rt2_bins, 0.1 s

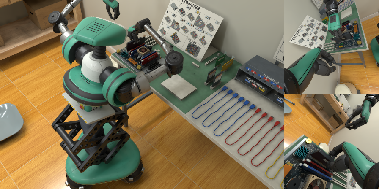R 463 155 944, 17 6 -98, 1 100 7, 10, tips 15 34 124, 23 59 126, 6 59 125, -10 42 56, -22 42 51. L 456 368 1019, 0 1 -100, -49 87 1, 6, tips 15 -37 125, 23 -57 126, 6 -57 125, -10 -40 66, -21 -39 60. Base. Camera -412 -952 1964, 43 51 -74, 76 -65 -1

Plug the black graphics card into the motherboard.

0 129 128 128 128 128 128 255 128 128 128 128 128 128 128 128 128 128 128 128 128 128 128 128 128 128 128 128 128 240 128 128 128 128 128 128 128 128 128 128 128 128 128 128 128 128 128 128
